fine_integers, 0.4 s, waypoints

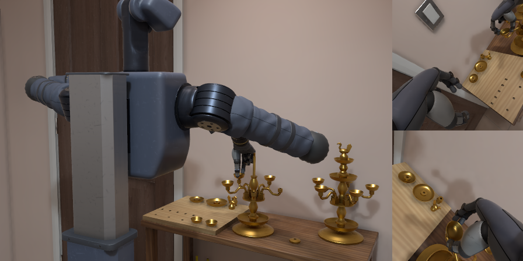R 530 -123 196, -2 0 -100, 99 15 -2, 37, tips 15 20 124, 24 72 125, 7 72 125, -10 42 56, -22 42 51. L 460 220 343, 0 0 -100, -86 50 0, 47, tips 15 -16 124, 24 -78 126, 7 -77 125, -10 -40 66, -22 -39 59. Base. Camera -876 -654 529, 89 45 -12, 45 -89 0
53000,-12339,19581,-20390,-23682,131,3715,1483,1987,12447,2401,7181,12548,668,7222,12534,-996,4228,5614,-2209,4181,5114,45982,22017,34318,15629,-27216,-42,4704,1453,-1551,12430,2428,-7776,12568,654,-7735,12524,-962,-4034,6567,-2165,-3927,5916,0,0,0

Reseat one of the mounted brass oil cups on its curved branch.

52906,-12388,19495,-20391,-23684,131,2230,1600,2892,12240,2312,6758,12449,654,6791,12413,-1008,4204,5610,-2157,4138,5148,45973,22011,34326,15629,-27218,-42,4698,1458,-1552,12431,2425,-7783,12566,658,-7743,12523,-964,-4022,6510,-2150,-3926,5920,-5,-2,5
